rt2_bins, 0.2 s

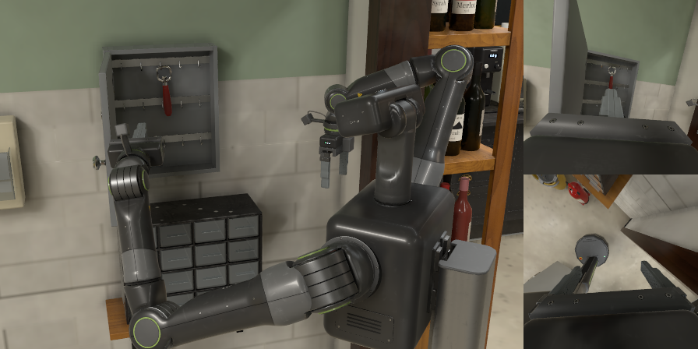R 311 -321 1390, 0 0 -100, 0 -100 0, 110. L 621 76 1573, 48 -83 27, -87 -49 6, 0. Camera -298 1191 1962, 45 -83 -33, -88 -48 0

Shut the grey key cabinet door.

0 128 128 128 128 128 128 0 126 167 128 144 134 134 255
